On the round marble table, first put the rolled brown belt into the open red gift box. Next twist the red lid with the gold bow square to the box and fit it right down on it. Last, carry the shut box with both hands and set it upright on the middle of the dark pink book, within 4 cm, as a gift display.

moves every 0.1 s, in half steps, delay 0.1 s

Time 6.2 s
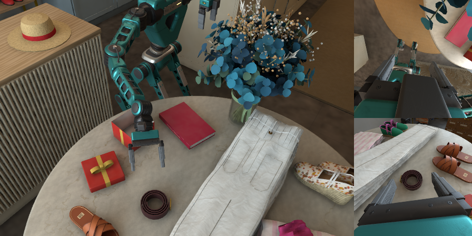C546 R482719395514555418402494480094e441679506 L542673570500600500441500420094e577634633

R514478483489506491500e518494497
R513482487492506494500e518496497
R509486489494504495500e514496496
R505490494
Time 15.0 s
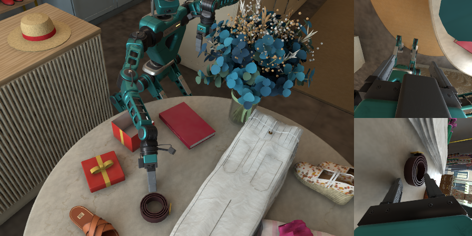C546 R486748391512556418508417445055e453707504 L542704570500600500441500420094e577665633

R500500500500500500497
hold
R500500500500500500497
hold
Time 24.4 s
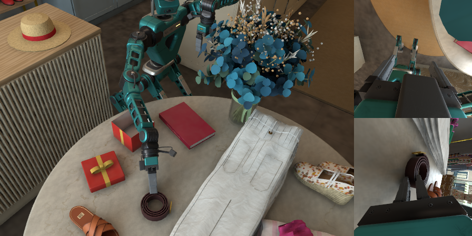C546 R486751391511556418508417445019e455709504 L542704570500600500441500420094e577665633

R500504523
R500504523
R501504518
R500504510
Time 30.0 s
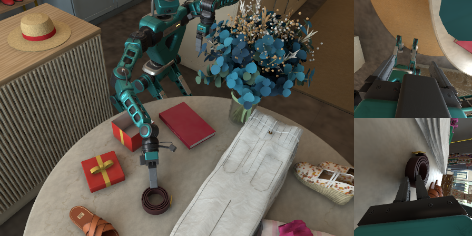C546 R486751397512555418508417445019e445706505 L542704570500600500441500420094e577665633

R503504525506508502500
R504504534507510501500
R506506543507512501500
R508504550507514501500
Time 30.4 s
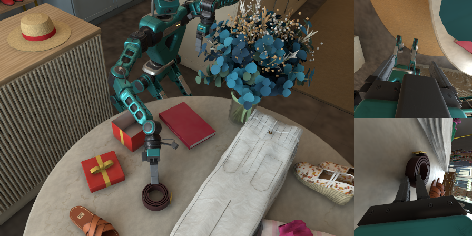C546 R487751402507558419505419442019e442705506 L542704570500600500441500420094e577665633

R510504552510514500500
R510504552510514500500
R511504553507514501500
R514504552507514501500e495492503
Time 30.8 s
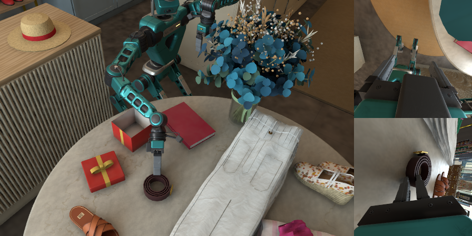C546 R489751414498563422498422438019e438704507 L542704570500600500441500420094e577665633

R515500548508512499497e499488502
R517500549507512498496
R517500549506512499500
R518500548506510499500
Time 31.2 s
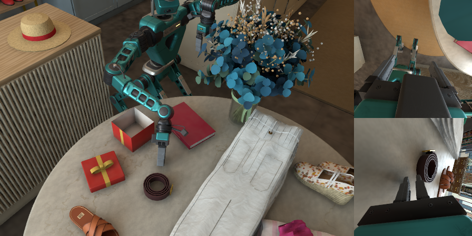C546 R492752424492566425493425434019e438703507 L541704570500600500441500420094e577665633

R518500548506510499497
R518500548506510499500
R518500548506510499497
R518500548506510499500
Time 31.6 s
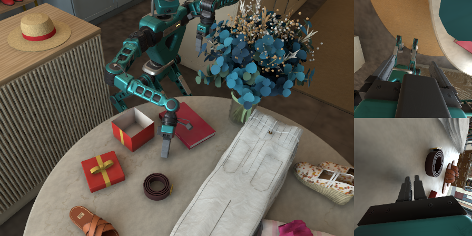C546 R496752436486569429487428432008e439702507 L542704570500600500441500420094e577665633

R518500545504510498497
R517500539504508498500
R513500528503506500500
R509500520503504500500
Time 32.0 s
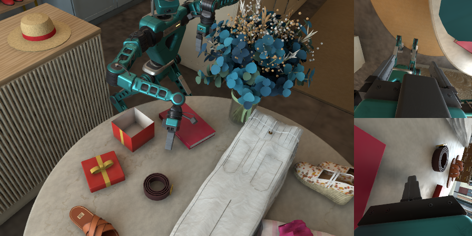C546 R500751445482571432481430431000e441701506 L542704570500600500441500420094e577665633

R504502511
hold
hold
R500500500
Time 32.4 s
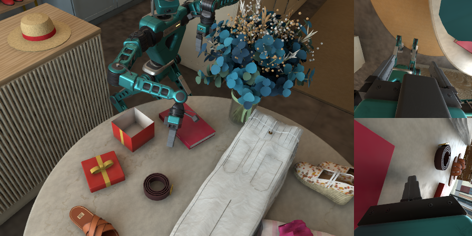C546 R501752447481572433480431431000e442701506 L542704570500600500441500420094e577665633

R500496500501502498540
R502482494503506484540
R503466484504510470540
R498462460505514455540
R497468436508516445532
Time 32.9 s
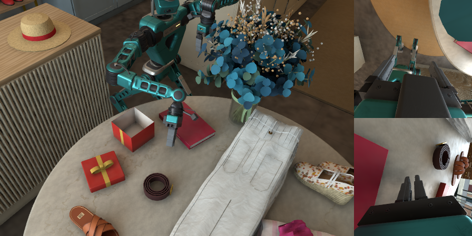C546 R501747444490576436466437430022e438701507 L541704570500600500441500420094e577665633

R493480413508518442500
R490492397508520442500e507498498
R491498390509518441500
R492494391508518439500
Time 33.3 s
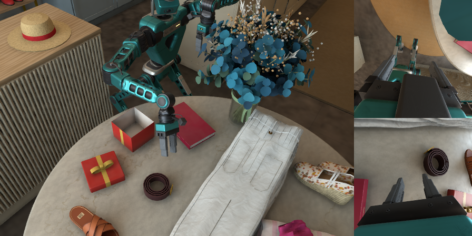C546 R500743425515580442434464434050e439701507 L542704570500600500441500420094e576666633

R491494403506518448500
R493494420504514457500
R495496445501510470500
R498500468501506483500
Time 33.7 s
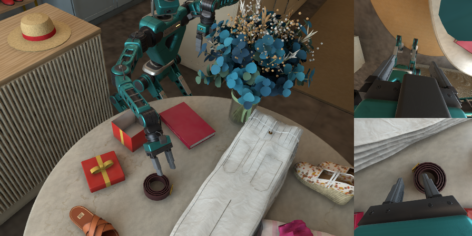C546 R498742407535574443419493441050e448703505 L542704570500600500441500420094e576665633

R501502486501502493500
R501502496500500497500
hold
hold
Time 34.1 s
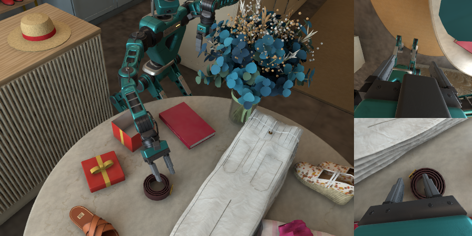C546 R498742402540571442418500443050e454705504 L542704570500600500441500420094e576665633

R502516501499500502497
R502532501
R500540500
R500540500500500500497
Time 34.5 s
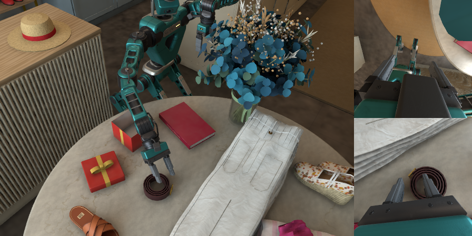C546 R498745402539571441418499443047e453706504 L541704570500600500441500420094e576665633

R500532500
R502522501500500500497
R502510501
R500502500500500500497
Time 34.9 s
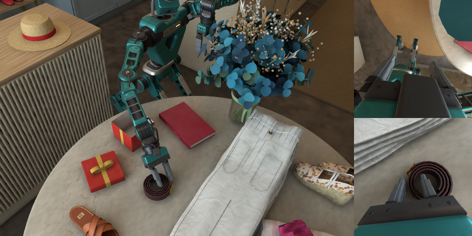C546 R498752402539571441417499444041e453709504 L541704570500600500441500420094e576665633

hold
R500500500500500500497
hold
R500500500500500500497
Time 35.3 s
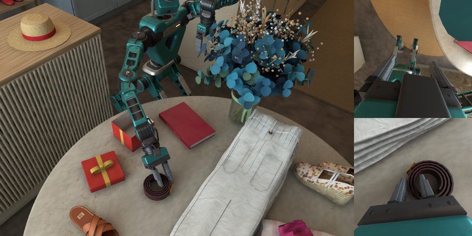C546 R498752402540571441417499444035e453709504 L542704570500600500441500420094e576665633

hold
R500500500500500500497
hold
R500500500500500500497
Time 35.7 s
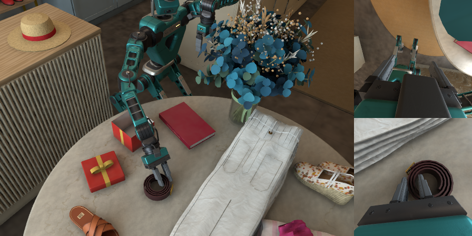C546 R498752402540571441417499444028e453709504 L542704570500600500441500420094e576665633

hold
R499502504502500501497
R497502523512500507500
R492504545526500516500
R487506564535500523500
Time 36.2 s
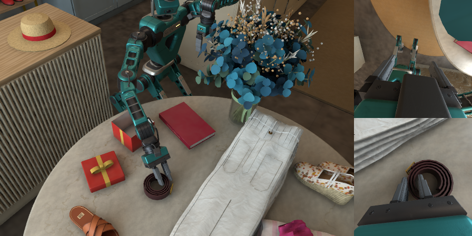C546 R498752404538574444417500444028e452708504 L541704570500600500441500420094e576665633

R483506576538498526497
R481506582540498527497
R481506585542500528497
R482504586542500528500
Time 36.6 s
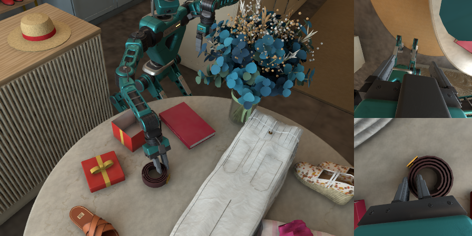C546 R494753420523592467418500443024e450704505 L541704570500600500441500420094e576665633

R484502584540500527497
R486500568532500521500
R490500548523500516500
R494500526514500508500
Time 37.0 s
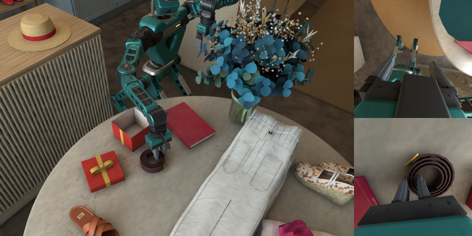C546 R490754437504600494418500443024e452701505 L542704570500600500441500420094e576666633

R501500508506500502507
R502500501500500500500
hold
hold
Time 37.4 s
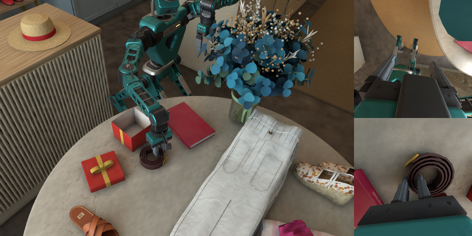C546 R490754441499600500418499443025e453701505 L542704570500600500441500420094e576665633

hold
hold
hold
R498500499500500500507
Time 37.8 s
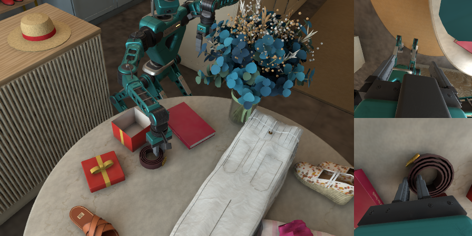C546 R490754441500600500418500443022e453701505 L542704570500600500441500420094e576665633

R500500500500500500490
R500500500500500500490
hold
hold
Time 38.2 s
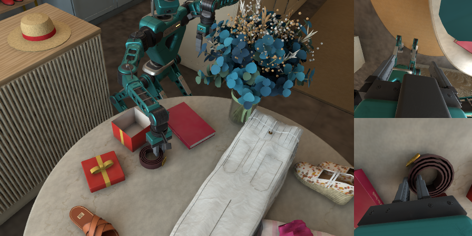C546 R490754440500600500418500443021e453701505 L542704570500600500441500420094e576665633

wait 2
R500498500 L500498500
R500488500e502482501 L500490500e500488500
R500474500e502468501 L500474500e500472500
R500460500e500460500 L499462502e500462500
R500452500e500458500 L500452500e498458499
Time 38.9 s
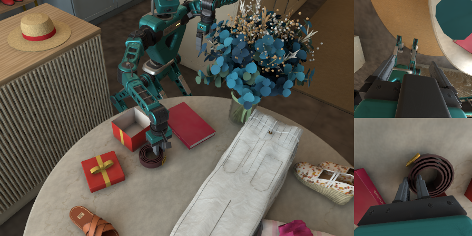C546 R490750440500600500418500443021e453695505 L542700570500600500441500420094e576660633

R500448500e502456501 L500450500e497456500
R500456500e500460500 L500458500e500458500
R500460500e500458500 L500460500e500458500
R500460500e500458500 L500460500e500458500
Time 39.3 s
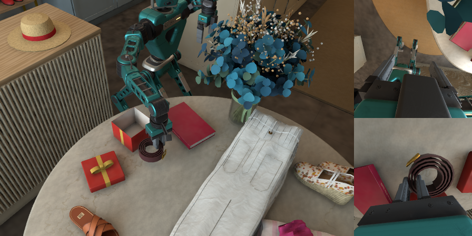C546 R490739440500600500418500443021e453686505 L542690570500600500441500420094e576651633

R500456500e500458500 L499458502e500460500
R500458500e500460500 L500460500e500460500
R500460500e500460500 L500462500e500460500
R500462500e500460500 L500462500e500460500
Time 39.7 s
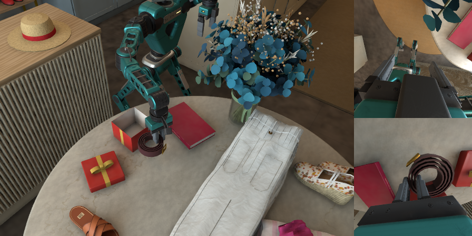C546 R490731440500600500418500443021e453679505 L542681570500600500441500420094e576644633

R500460500e500460500 L500462500e500462500
R500466500e500464500 L500468500e503464500
R500480500e500472500 L500480500e506472499
hold
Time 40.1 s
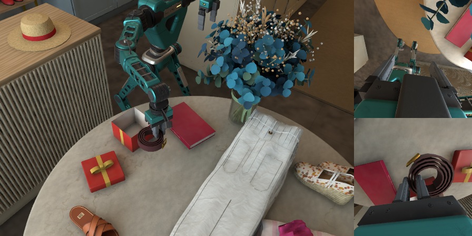C546 R490722440500600500418500443021e453669505 L541673570500600500441500420094e576634633

hold
R500498500
hold
hold
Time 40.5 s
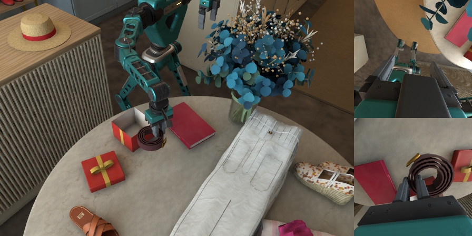C546 R490722440500600500418500443021e453669505 L542673570500600500441500420094e577634633

R489500514500508500500
R476502530500516500500
R460504547500526500500
R450506562500532500500
